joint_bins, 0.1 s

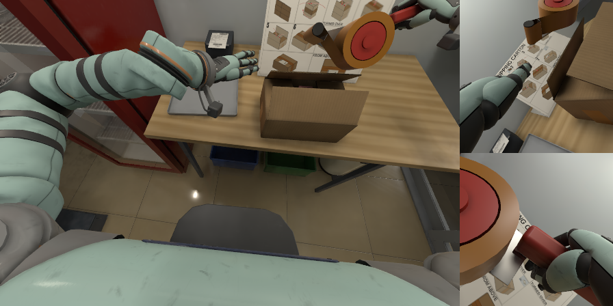R joints 47 75 -14 95 94 -53 14, 618 -353 256, 48 17 -86, 78 35 51, 0, tips 16 55 90, 20 50 102, 5 31 82. L joints 74 52 -50 134 68 -89 86, 455 25 193, 30 -19 -94, -77 54 -35, 22, tips 46 -87 63, 22 -116 87, 4 -129 86. Torso joints 229. Base. Camera 136 5 471, 43 5 -90, 9 -100 -1

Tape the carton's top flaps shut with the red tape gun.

119 127 136 122 110 145 124 0 130 128 128 128 128 128 128 128 128 134 107 119 114 119 112 145 74 128 128 128 128 128 128 128 128 128 128 128 128 128
